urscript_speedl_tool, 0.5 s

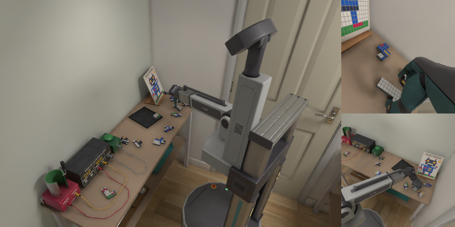R 68 1189 1639, 1 100 0, 40 0 91, 37, tips 15 9 122, 15 86 122, 6 36 87, -8 31 78, -18 32 70. Base. Camera 1227, 0 62 79, 100 -1 0

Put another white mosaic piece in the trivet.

speedl(in_tool([-0.003, 0.001, 0.010, 0.00, 0.00, 0.00]), a=5)
rq_move(194)
set_thumb([0.000, 0.021, 0.000])
set_index([0.001, -0.025, -0.001])
set_middle([0.000, 0.000, 0.000])
set_ring([0.000, 0.000, 0.000])
set_little([0.000, 0.000, 0.000])
set_base([0.000, 0.000, 0.000])
